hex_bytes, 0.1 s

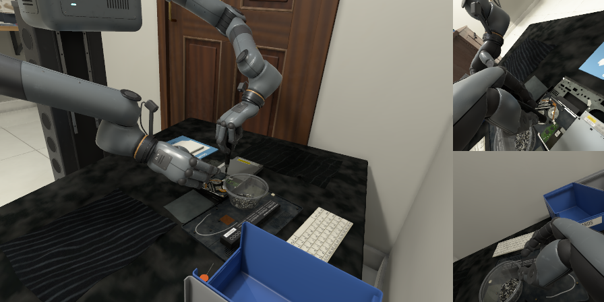R -17 322 556, 72 50 48, 55 -1 -83, 8, tips 16 29 123, 25 64 125, 6 44 75, -13 40 67. L 29 333 714, -1 100 -5, 75 4 66, 7, tips 16 -34 123, 24 -57 124, 6 -59 124, -14 -43 56. Base. Camera 960, 3 44 90, 100 -7 0

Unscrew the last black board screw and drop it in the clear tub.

800800800800800800EB18008008008008008008008008008008008007FF80F80083E813A94FFF800800800800800800800800800800800800800800800
